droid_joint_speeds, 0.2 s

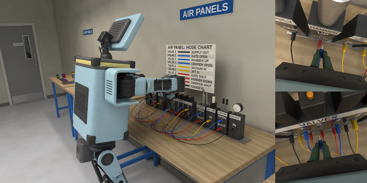R joints 94 6 -98 77 -115 74 -104, 546 17 959, 37 0 -93, 1 -100 1, 12. L joints 100 53 -108 97 -111 58 -127, 547 318 957, 39 0 -92, 0 -100 0, 12. Torso joints 508. Base. Camera -471 -1133 1471, 51 82 -24, 84 -54 -5

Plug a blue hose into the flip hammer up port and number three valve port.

[0.01, 0.02, 0.01, -0.08, 0.02, -0.04, -0.10, 1.00, 0.06, -0.04, -0.05, -0.14, 0.10, -0.05, -0.12, 1.00, -0.002, 0.000, 0.000, 0.00]
